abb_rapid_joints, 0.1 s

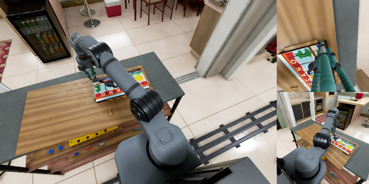R joints -6 -15 67 43 -24 82 -116, 694 196 58, 1 0 -100, 91 41 1, 26. Torso joints 824. Base. Camera 6 140 767, 52 -22 -82, -39 -92 0
MoveAbsJ [-5.9,-15.0,67.1,43.3,-23.9,81.9,-116.3], vmax, fine, tool0;
g_MoveTo 25.5;
Set_torso [824.3];
Set_base [0.0,0.0,0.0];

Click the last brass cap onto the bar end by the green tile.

MoveAbsJ [-6.1,-14.7,66.1,43.2,-24.4,83.2,-116.9], vmax, fine, tool0;
Set_base [0.0,-0.2,0.0];
